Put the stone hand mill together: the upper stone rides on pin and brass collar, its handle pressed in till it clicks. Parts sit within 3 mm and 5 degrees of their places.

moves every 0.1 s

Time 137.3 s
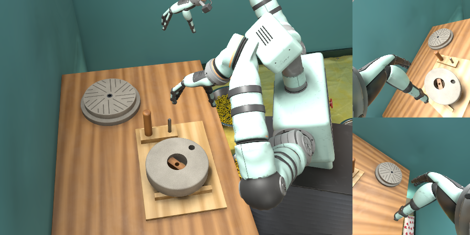C547 R503672508500600500402500521081t513490603i518589604m503590605e567654559 L512665416500600500598500479081t513510603i518411604m503410605e545663349

R500501499 L500501499
hold
R501502497498500499500
R502504493495501498500
R502505490492502498500e501500501
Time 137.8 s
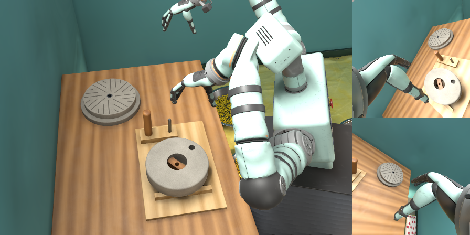C547 R503673506501600496402502522081t513490603i518589604m503590605e566655560 L512665416500600500598500479081t513510603i518411604m503410605e545663349

R503507487489503496500e503499501
R505508484485504494500e502500502
R506509480481506493500e502501503
R508508477478508491500e502502503
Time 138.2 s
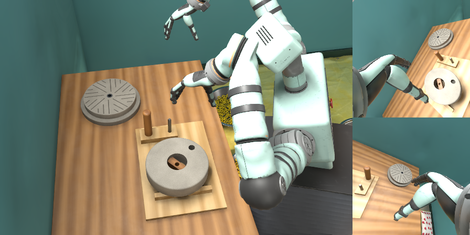C547 R505676499508596474405515526081t513490603i518589604m503590605e567654560 L512665416500600500598500479081t513510603i518411604m503410605e545662349

R510506473475510488500e501503503
R510504471471512485500e501503504
R511500469468515481500e503502505
R512495468465518477500e502503505
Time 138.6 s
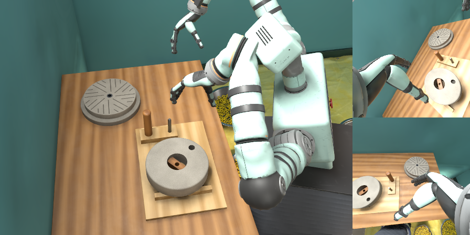C547 R509677487518578440414543530081t513490603i518589604m503590605e568655561 L512665416500600500598500479081t513510603i518411604m503410605e545662349

R509490469463521473500e502504505
R506484471461524468500e502504505
R502479475460527462500e502504506
R497474480460529457500e502504506
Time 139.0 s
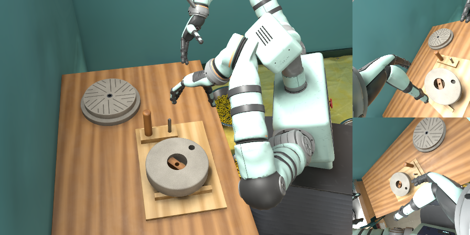C547 R513669473513524404453587515081t513490603i518589604m503590605e568657563 L512665416500600500598500479081t513510603i518411604m503410605e545662349

R490469485458529453500e501505505
R482464490456529449500e501505504
R476459495454529446500e500503503
R472458501452528444500e499502502
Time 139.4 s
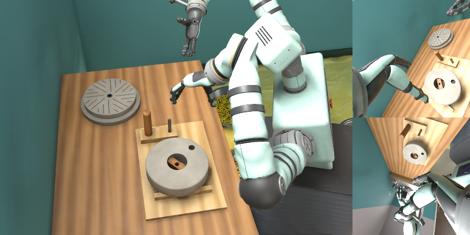C547 R503650468456466417526583451081t513490603i518589604m503590605e569658565 L512665416500600500598500479081t513510603i518411604m503410605e545663349

R470463508450526441500
R468474514449524438500
R468486519449522437500
R472495520450521439500
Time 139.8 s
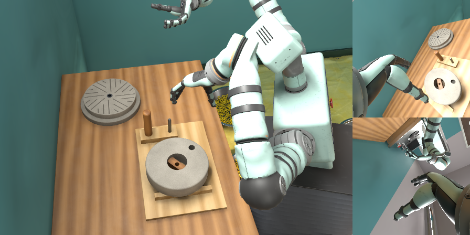C547 R488638475407490466535489407081t513490603i518589604m503590605e568658564 L512665416500600500598500479081t513510603i518411604m503410605e545662349

R478500520453522445500
R485500519461524456500
R491499519470525465500e498495493
R497501519477525471500e499493492
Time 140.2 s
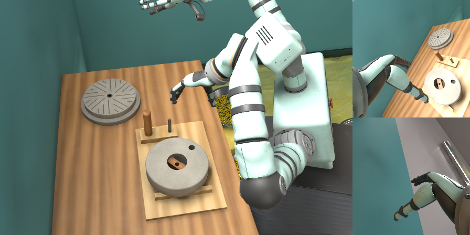C547 R480640485411544489475431432081t513490603i518589604m503590605e567657562 L512665416500600500598500479081t513510603i518411604m503410605e545663349

R502506520482525474500e498494492
R507514520485524474500e498494493
R510524519485522472500e499496495
R513531518486521471500e499497496
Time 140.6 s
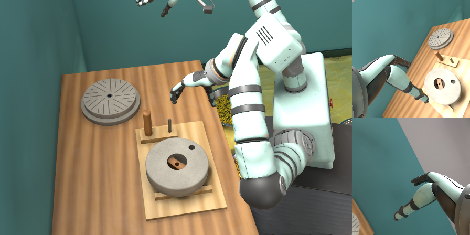C547 R483647495434576501429438467081t513490603i518589604m503590605e566655560 L512665416500600500598500479081t513510603i518411604m503410605e545662349

R517536517487521470500e498499497
R519535515490520472500e498500498
R521531513493517475500e498500499
R521526511495515478500e499500499
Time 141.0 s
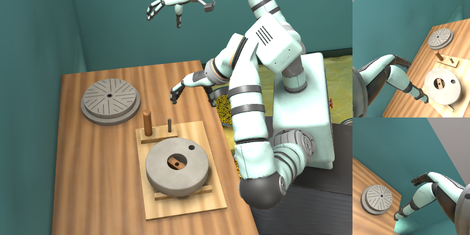C547 R492663502471596500404471499081t513490603i518589604m503590605e566656560 L512665416500600500598500479081t513510603i518411604m503410605e545663349

R519521510497513481500e499499498
R516517508499511484500e498500498
R514512506500509488500e499500499
R511509505500507491500e499500499
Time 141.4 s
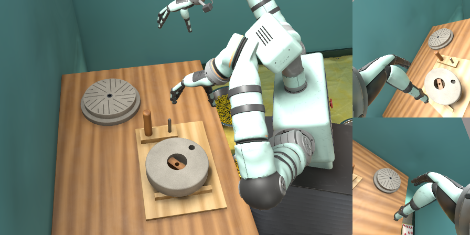C547 R500670507493600499402494517081t513490603i518589604m503590605e565656560 L512665416500600500598500479081t513510603i518411604m503410605e545663349

R508506503500504493500e499500499
R504503501501502496500
hold
R501501499
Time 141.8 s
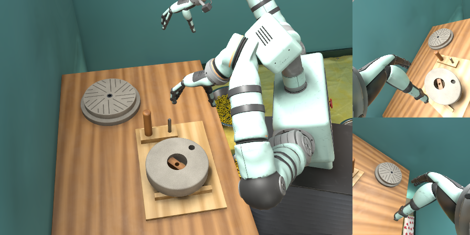C547 R503672508500600500402500521081t513490603i518589604m503590605e565656560 L512665416500600500598500479081t513510603i518411604m503410605e545663349

R501501499500500500500
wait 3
R500501498
hold
R500501498
hold
hold
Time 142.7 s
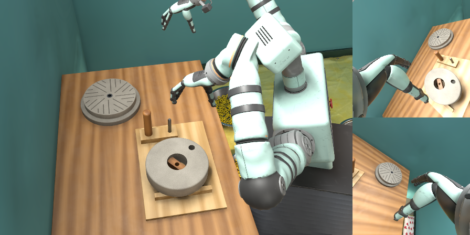C547 R503672508500600500402500521081t513490603i518589604m503590605e565656560 L512665416500600500598500479081t513510603i518411604m503410605e545663349

hold
B503499509
B509499525
B515498542
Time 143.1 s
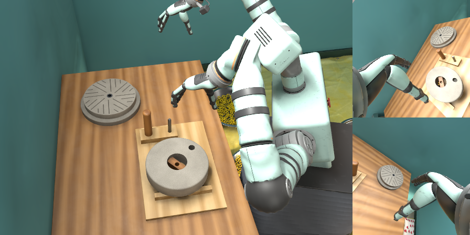C547 R498672502500600500401500516081t513490603i518589604m503590605e560656558 L512665411500600500599500484081t513510603i518411604m503410605e547663347

B520498554
B522497560
B521497560
B518498553
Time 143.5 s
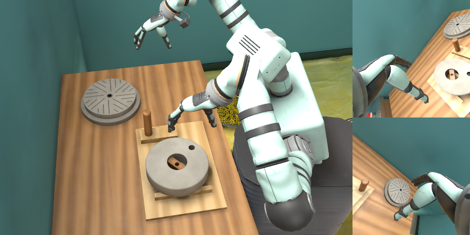C547 R481672481500600500400500498081t513490603i518589604m503590605e533656548 L511665394500600500600500502081t513510603i518411604m503410605e557663337

B514498540
R503500499 B508499523
hold
hold
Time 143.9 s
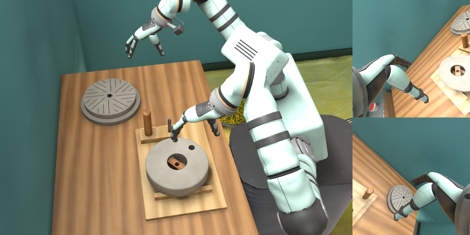C547 R477672473500600500400500492081t513490603i518589604m503590605e522656542 L512665388500600500600500508081t513510603i518411604m503410605e563663334

hold
hold
hold
hold
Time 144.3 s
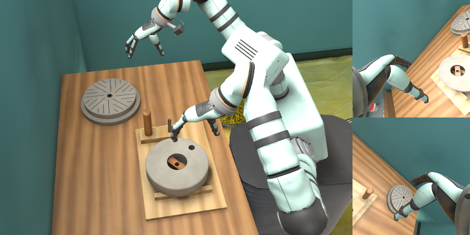C547 R477672474500600500400500492081t513490603i518589604m503590605e522656542 L512665388500600500600500508081t513510603i518411604m503410605e563663334

hold
hold
R502503498500497500500t500502501i500498501m500497500 L492506502500503500500
R505506495501494501500t500504501i500497501m500498500 L483513504500508500500e487509498
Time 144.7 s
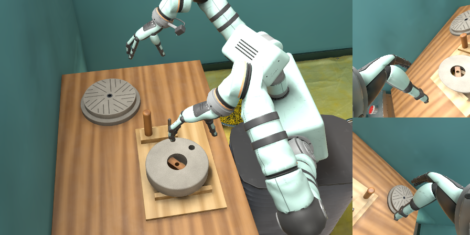C547 R478673473500600500401500489081t513491604i518588605m503588605e522656542 L510667389500600500600500504081t513510603i518411604m503410605e562663334

R506510491501492502500t500515504i500490503m500495501 L473521506500512500500
R508513488501489502500t500503501i500498501m500499500 L465527507500515500500
R509516486501486502500t500499500m500498500 L460530509500517501500
R510516485501485502500 L458530509501518501500
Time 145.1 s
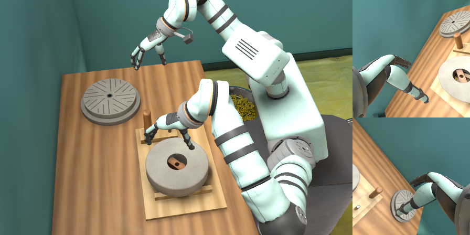C547 R481678467496600502404497472077t513495605i518584606m503586605e520659543 L494678392501600500598499481081t513510603i518411604m503410605e553669333

R511516485501485502500 L462531509501519501500
R511516485502485502500 L468531508500519501500t500498501i500502501m500503500
R511516485502485502500 L481527507500519502500t500496501i500503501m500502500
R511516485501485502500 L493521505500518503500t500485504i500510503m500505501
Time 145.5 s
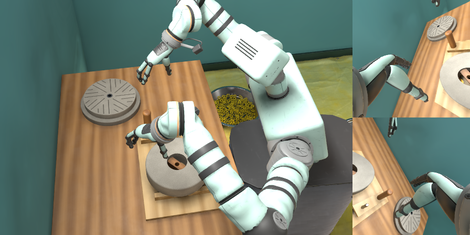C547 R485685461492600503413495450079t513493604i518584606m503585605e516663542 L482691395500600500589500454081t513508604i518413605m503412605e546676333

R511516485501485503500 L500516504499518504500t500497501i500502501m500501500
R511516485501485503500 L504512503499518504500t500501500m500501500
R510516485501485502500 L506512503499518504500
R510517485502485502500 L508512502499518504500
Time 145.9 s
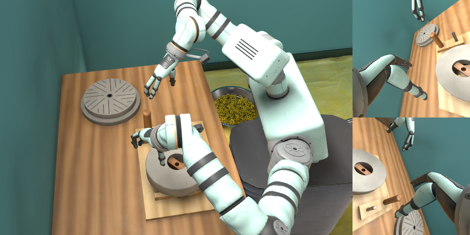C547 R490692454487599503427493432079t513493604i518584606m503585605e512668541 L483696397493600499572504431078t513506605i518416606m503414605e547681330

R511517485502485502500 L510512502499518503500
R511516485501485502500 L511512502499518503500
R511516485501485502500 L512512502499518503500
R511516485501485502500 L512512502499518503500
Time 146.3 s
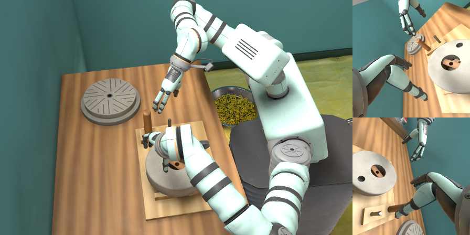C547 R494699447483599502445492417079t513493604i518584606m503585605e508673538 L488701398487599500550506414079t513507604i518416606m503414605e550684328

R510516486501485502500 L512513502499518503500
R509516487502485502500 L512513503499518504500
R509516488502485502500 L511512502499517504500
R509515488501485503500 L510511501499518503500
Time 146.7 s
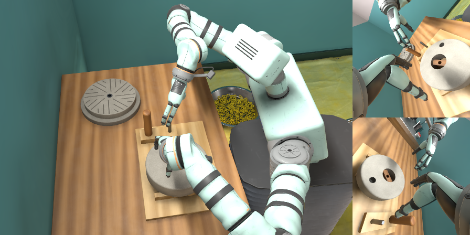C547 R498706441479598501466493406079t513493604i518584606m503585605e504679534 L492706398482598502525507403079t513507604i518416606m503414605e553686326

R508515490501485503500 L510512502499518503500e502502499
R507515490501485502500 L509513502499518503500
R507517490501486501500 L508512501499518503500
R508520490501489501500 L508513501499517503500
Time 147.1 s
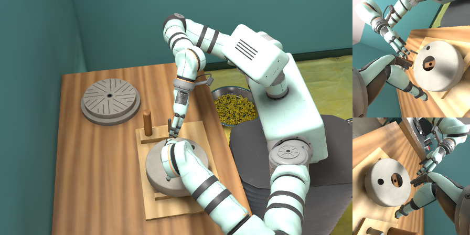C547 R500712437477597498485494401079t513493604i518584606m503585605e500686531 L495711399478597506500506400079t513507604i518416606m503414605e553688325

R508526490501494501500 L510522502499512502500
R507529490 L512530502499506501500
R505524494 L509528501
R502515498 L504520501
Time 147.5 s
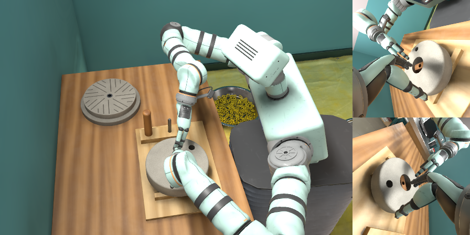C547 R503723432476597498491495401079t513493604i518584606m503585605e497693527 L499723400477597508489505401079t513507604i518416606m503414605e556691324

R501509500 L502511501500500500500
R501504501 L501505500
L501502500
hold
hold
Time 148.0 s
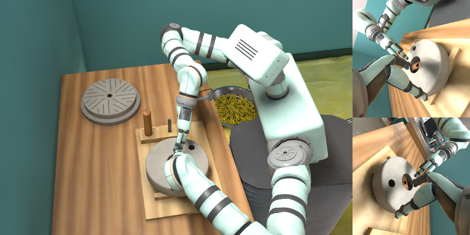C547 R503725433476597497491495401079t513493604i518584606m503585605e497694527 L500725400477597508489505401079t513507604i518416606m503414605e556691324

hold
hold
L501501501
R501501502
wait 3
